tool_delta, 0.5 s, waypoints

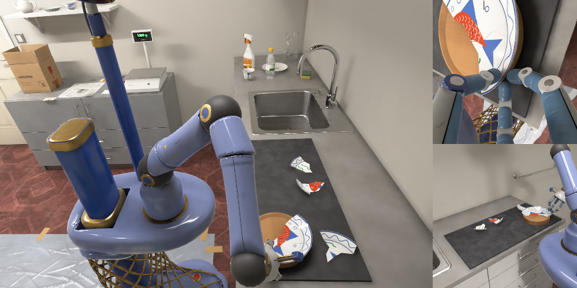R 91 709 425, 25 81 53, -38 58 -72, 9, tips 0 -14 146, 10 6 146, -10 6 146. Base. Camera 767, -4 57 82, 100 7 0

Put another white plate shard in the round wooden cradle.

R500498493500500500516t500493501i507504501m492504501
